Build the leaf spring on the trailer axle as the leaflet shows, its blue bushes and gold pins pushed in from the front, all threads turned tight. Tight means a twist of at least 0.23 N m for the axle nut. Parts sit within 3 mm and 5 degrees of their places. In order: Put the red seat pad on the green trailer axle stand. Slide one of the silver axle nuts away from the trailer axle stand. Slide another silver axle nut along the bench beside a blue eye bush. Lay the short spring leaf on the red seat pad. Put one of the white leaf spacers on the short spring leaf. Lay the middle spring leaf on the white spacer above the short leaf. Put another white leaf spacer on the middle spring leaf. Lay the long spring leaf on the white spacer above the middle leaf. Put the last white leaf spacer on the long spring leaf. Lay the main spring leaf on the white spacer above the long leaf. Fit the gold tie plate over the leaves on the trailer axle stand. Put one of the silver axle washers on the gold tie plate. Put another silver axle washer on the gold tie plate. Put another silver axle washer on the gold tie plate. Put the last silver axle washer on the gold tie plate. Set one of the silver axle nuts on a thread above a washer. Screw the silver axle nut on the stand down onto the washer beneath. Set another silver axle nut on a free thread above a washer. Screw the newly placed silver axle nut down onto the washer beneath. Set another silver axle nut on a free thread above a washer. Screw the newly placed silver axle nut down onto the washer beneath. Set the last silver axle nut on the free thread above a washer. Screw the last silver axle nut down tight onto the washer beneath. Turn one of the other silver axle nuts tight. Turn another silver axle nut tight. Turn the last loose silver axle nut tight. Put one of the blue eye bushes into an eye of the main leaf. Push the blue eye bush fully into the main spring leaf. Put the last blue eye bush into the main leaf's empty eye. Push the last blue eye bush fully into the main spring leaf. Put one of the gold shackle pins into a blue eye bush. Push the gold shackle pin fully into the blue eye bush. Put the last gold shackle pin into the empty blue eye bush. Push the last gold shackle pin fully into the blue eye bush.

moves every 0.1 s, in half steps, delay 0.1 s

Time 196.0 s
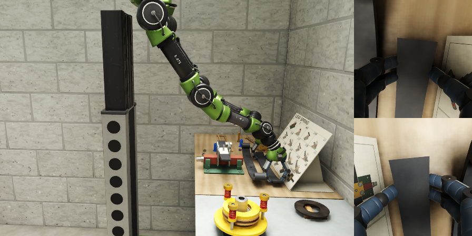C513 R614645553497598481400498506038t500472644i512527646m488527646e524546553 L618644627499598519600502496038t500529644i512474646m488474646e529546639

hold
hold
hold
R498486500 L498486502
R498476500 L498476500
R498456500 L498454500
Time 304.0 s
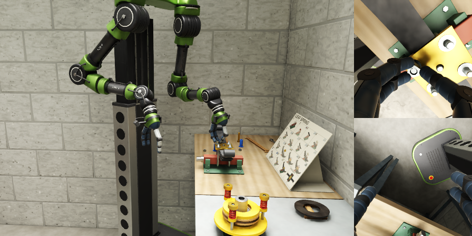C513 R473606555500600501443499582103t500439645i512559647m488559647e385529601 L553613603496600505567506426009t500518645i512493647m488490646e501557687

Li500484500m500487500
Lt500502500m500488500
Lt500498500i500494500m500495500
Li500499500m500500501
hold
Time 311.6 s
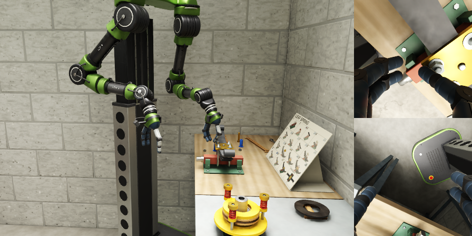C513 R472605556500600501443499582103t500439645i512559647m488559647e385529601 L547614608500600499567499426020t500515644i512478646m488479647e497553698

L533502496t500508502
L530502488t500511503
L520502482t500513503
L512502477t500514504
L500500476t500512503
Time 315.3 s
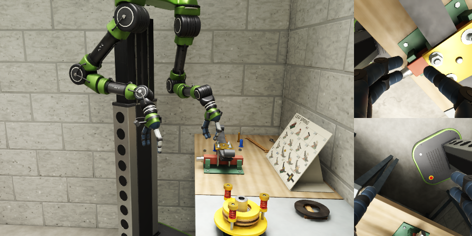C513 R473606555500600501443499582103t500439645i512559647m488559647e385529601 L546608607496600498571501430028t500523646i512478646m488479647e498554698

L549478486477414555500
L556486483474406558500
L562488482473400556500
L568486484473400556500
L571488487474398554500
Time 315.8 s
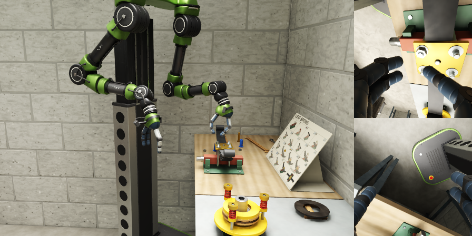C513 R473606555500600501443499582103t500439645i512559647m488559647e385529601 L555603603469590469594525479027t500523646i512478646m488479647e494557684

L575486490474398554500
L576488494476396553500
L579490499478396552500
L581494505479396549500
L580498512480396549500
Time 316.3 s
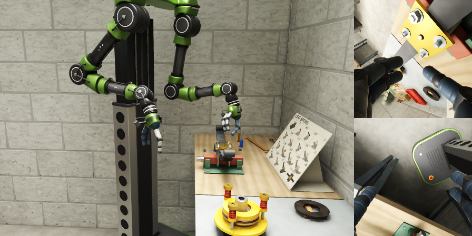C513 R473606555500600501443499582103t500439645i512559647m488559647e385529601 L570599601476568431570562536027t500522646i512478646m488479647e497559675

L582500520480394549500
L579504528480394549500
L577510537483392550500
L574514545485392549500
L571518553486392551500
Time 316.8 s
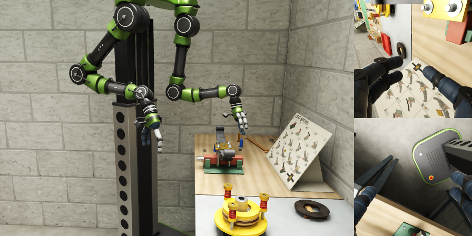C513 R473606555500600501443499582103t500439645i512559647m488559647e385529601 L588599604514554417505583555027t500522646i512478646m488479647e499560671

L564524559486394551500
L558530568488394550500
L549534574488394550500
L539538581488394552500
L530542585489394553500
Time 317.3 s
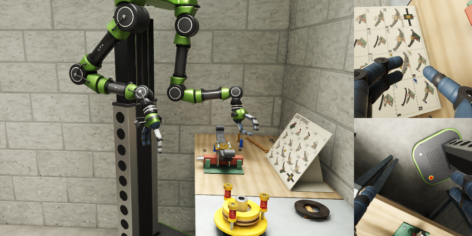C513 R473606555500600501443499582103t500439645i512559647m488559647e385529601 L602605617552559438441577525027t500522646i512478646m488479647e500560669

L521546589492394554500
L514548593493394556500
L504550595494396558500
L496550597492396559500
L487552596493398561500
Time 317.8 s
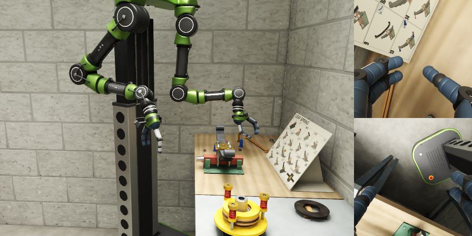C513 R473606555500600501443499582103t500439645i512559647m488559647e385529601 L607615637557579478420547463027t500522646i512478646m488479647e504560666

L480550595493398561500
L471550590492402563500
L467546586492406563500
L467538572493418556500
L472528555496438544500
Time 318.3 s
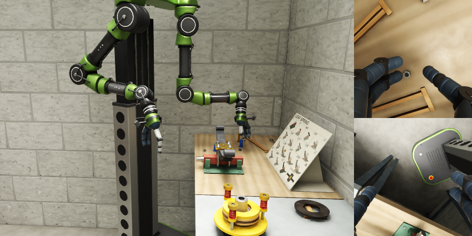C513 R473606555500600501443499582103t500439645i512559647m488559647e386529601 L602626657522597502454513412027t500522646i512478646m488479647e512561665

L483516534497460528500
L490508518
hold
hold
hold
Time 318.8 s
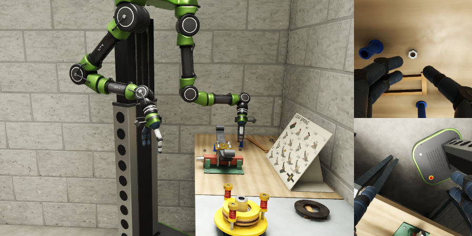C513 R473606555500600501443499582103t500439645i512559647m488559647e385529601 L598630665501600503480503402027t500522646i512478646m488479647e517561666

L499514498
L500530500
L500554500
L500568500
L499570498
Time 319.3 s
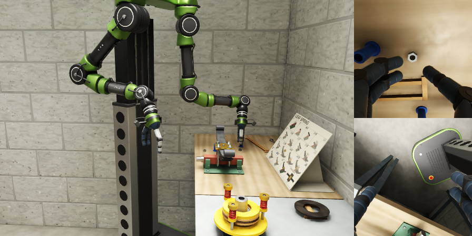C513 R473606555500600501443499582103t500439645i512559647m488559647e386529601 L598635665501600503480503402027t500522646i512478646m488479647e518561666

L499560498502500499500
L500544500
L498530501
hold
L498510501t500496500i500504500m500505500
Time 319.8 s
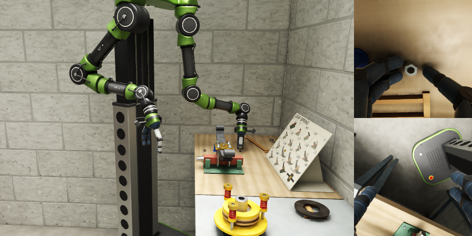C513 R473605555500600501443499582103t500439645i512559647m488559647e386529601 L598646665501600504480504402026t500522645i512478646m488479647e521561666

Lt500496500m500506499
Lt500496500i500504500m500506499
Lt500496500i500504500m500506500
Li500504500
Lt500496500i500504500m500504500
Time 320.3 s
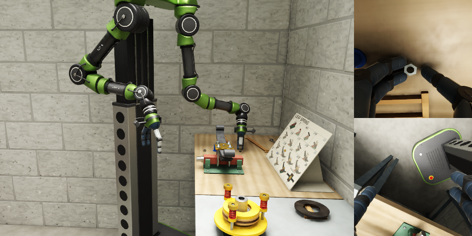C513 R473606555500600501443499582103t500439645i512559647m488559647e386529601 L598646664501600503480503402018t500520645i512483646m488486647e521561666

Lt500496500i500504500m500505500
Lt500496500i500504500m500505500
Lt500496500i500504500m500505500
Lt500501500i500505500m500506500
Li500505500
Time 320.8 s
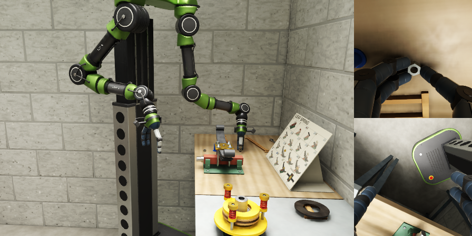C513 R473606555500600501443499582103t500439645i512559647m488559647e385529601 L598646664501600503480503402011t500518645i512488647m488492647e521561666

Lt500497499i500502499m500502499
Lt500489497i500504498m500505497
Lt500483494i500508496m500508495
Lt500483494i500509496m500509495
Lt500486495i500510495m500510495
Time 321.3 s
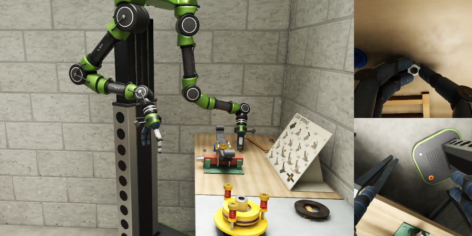C513 R473606555500600501443499582103t500439645i512559647m488559647e386529601 L598646664501600503480503402006t500516644i512491646m488494646e521561666

hold
hold
L499492503
L498476501
L495444489500496500500
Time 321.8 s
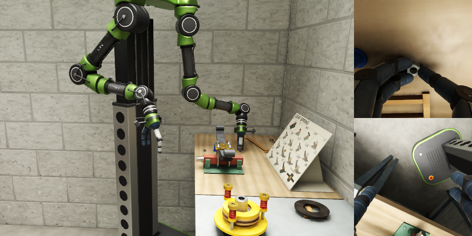C513 R473606555500600501443499582103t500439645i512559647m488559647e385529601 L598646665501600504480504402006t500515644i512491646m488494646e521561666

L487416473500492500500
L472398443500482500500
L456394414503474501500
L445398389503466501500
L439402376503462501500
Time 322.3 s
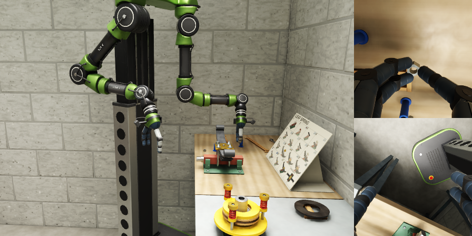C513 R473605555499600501443499582103t500439645i512559647m488559647e385529601 L593628655500600505490505401006t500515644i512491646m488494646e511561665

L435410367500460500500
L433418364500458500500
L432428357500458500500
L431436355498456501500
L431448355498456501500
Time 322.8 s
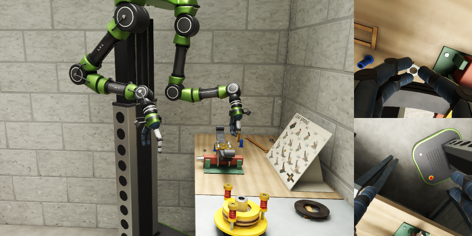C513 R473605555500600501443499582103t500439645i512559647m488559647e385529601 L580610627499600507519508402006t500515644i512491646m488494646e497559671

L434458361498458501500
L446470386500466500500
L462480416498474501500
L479490455
L491496480
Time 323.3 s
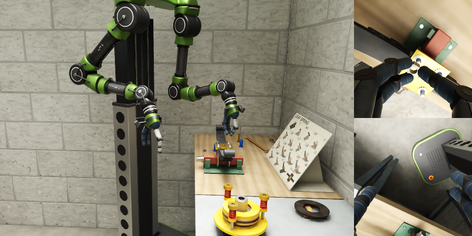C513 R473606555500600501443499582103t500439645i512559647m488559647e385529601 L568603603497600507544508410006t500515644i512491646m488494646e503560676

hold
hold
hold
L500500500
L500506500
L501516502
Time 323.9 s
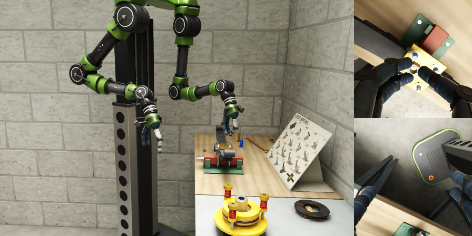C513 R473606555500600501443499582103t500439645i512559647m488559647e385529601 L567602601496600506545507411006t500515644i512491646m488494646e504560676

L502532504
L502548504
L501548502
L500538500
L500520500t500488496i500511495
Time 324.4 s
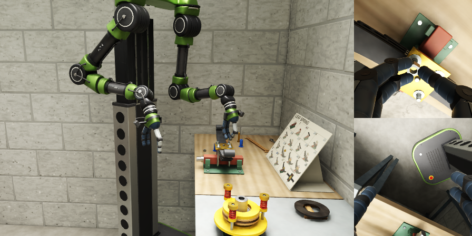C513 R473606555500600501443499582103t500439645i512559647m488559647e385529601 L568609602496600506545507411006t500515644i512491646m488494646e503560676

L500508500499500498500
hold
hold
hold
L500504500
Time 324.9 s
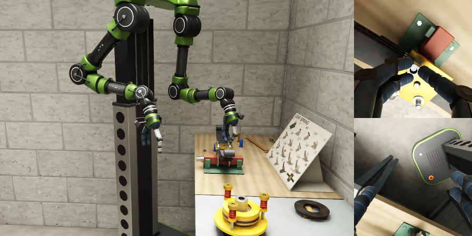C513 R473606555500600501443499582103t500439645i512559647m488559647e385529601 L568612602497600506545507411006t500515644i512491646m488494646e503560677

L500506500500504500500
L500508500500520500500
L501504502500540500500
L501502502500570500500
L501502502502592499500
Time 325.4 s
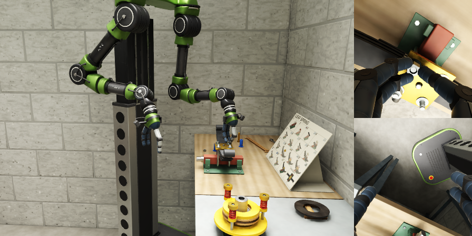C513 R473606555500600501443499582103t500439645i512559647m488559647e385529601 L568613602498600506533507406006t500515644i512491646m488494646e503560676

L501502502500606500500
L501502502500612500500
L501502502501612502500
L501500502501610502500
L501500502501594502500
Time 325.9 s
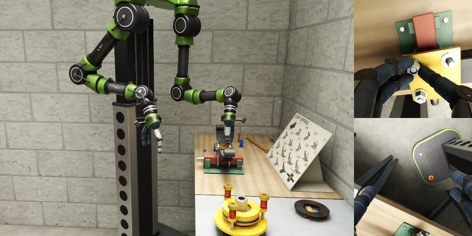C513 R473606555500600501443499582103t500439645i512559647m488559647e385529601 L568613602503600507459508409006t500515644i512491646m488494646e507561671

L501500502501572502500
L501500502500544500500
hold
hold
hold
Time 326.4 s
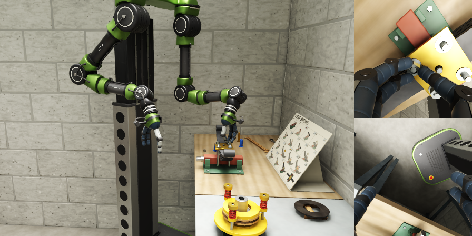C513 R473606555500600501443499582103t500439645i512559647m488559647e385529601 L568613602506600505426507433006t500515644i512491646m488494646e512561667

hold
Lt500494498i500506498m500505498
Lt500499500i500501500m500501500
Lt500502500i500498500m500499500
Lt500503500i500497500m500497500
Lt500503500i500496500m500496500
Lt500507500i500491500m500488500
Lt500507500i500490500m500484500
L500500500t500503500i500493500m500487500
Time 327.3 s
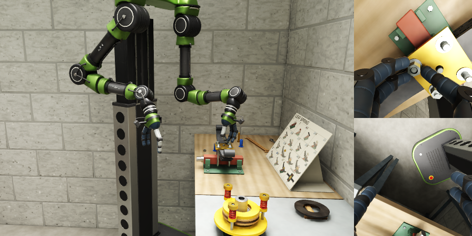C513 R473606555500600501443499582103t500439645i512559647m488559647e386529601 L568613602506600505426508433016t500520645i512486646m488489646e512561666

Lt500499500m500494500
Lt500498501
L504500509497500503500
L508502523491500509500m500501500
L511502534489500509500
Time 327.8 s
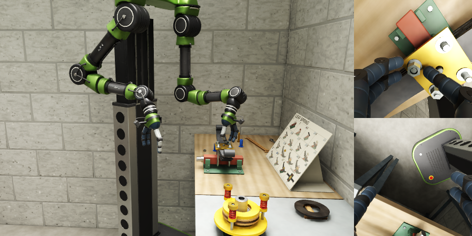C513 R473606555500600501443499582103t500439645i512559647m488559647e386529601 L568613602505600505426507433027t500523646i512479646m488477646e512561666

L513502538491500509500
L513502534
L518502525t500495499
L520502515t500493498
L524500504t500493498
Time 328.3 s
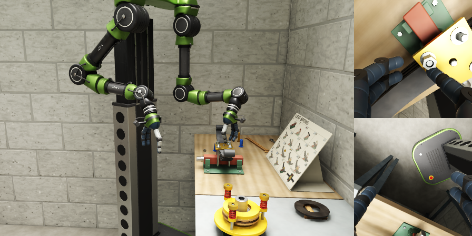C513 R472606555500600501443499582103t500439645i512559647m488559647e385529601 L569613608500600499426499433032t500527647i512479646m488478646e511561667

L524500491t500494498
L522500481t500496499
L518498472
L512500468t500502501
L503500468t500506502
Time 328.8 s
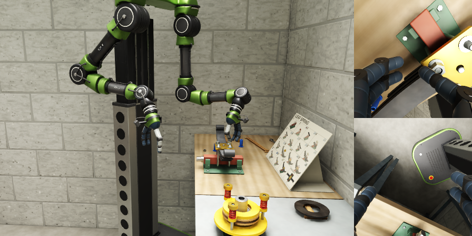C513 R473605556500600501443499582103t500439645i512559647m488559647e386529601 L574613608500600499426499433020t500516643i512479646m488478646e514561665

L495502469t500508502
L488502475t500510503
L481502482t500511503
L477502493t500511503
L478500504
